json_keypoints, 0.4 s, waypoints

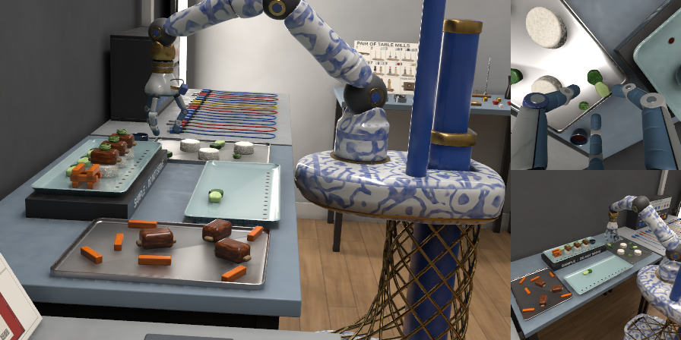R 593 -6 81, 0 1 -100, 96 28 0, 55, tips 0 -35 147, 31 18 147, -31 18 146. Base. Camera 290 1780 450, 3 -97 -26, -100 -4 5
{"arm": {"points": [593.5, -7.2, 200.9, 557.2, -16.9, 81.0, 628.9, 4.4, 80.9], "thumb": [0.0, -35.3, 146.8], "index": [30.5, 17.7, 146.9], "middle": [-30.8, 17.9, 146.3]}, "base": [0.0, 0.0, 0.000]}

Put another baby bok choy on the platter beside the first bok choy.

{"arm": {"points": [594.7, -10.6, 141.3, 559.4, -22.1, 21.2, 630.0, 2.5, 21.4], "thumb": [0.0, -34.9, 146.7], "index": [30.3, 17.7, 146.8], "middle": [-30.4, 17.7, 146.2]}, "base": [0.0, 0.1, 0.000]}
